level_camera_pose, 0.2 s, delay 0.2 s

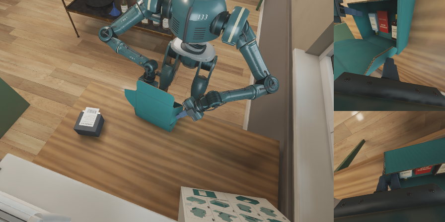R -88 928 645, -16 94 -30, 88 0 -47, 9. L 96 827 456, -69 73 -4, 58 52 -63, 0. Base. Camera 1722, 4 86 51, 100 -4 0
R478732411484594470588500453009 L524707364431573496558552437000 B500500500

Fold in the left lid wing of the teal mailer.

R478732411484594470588500452006 L512707370451578461578519440000
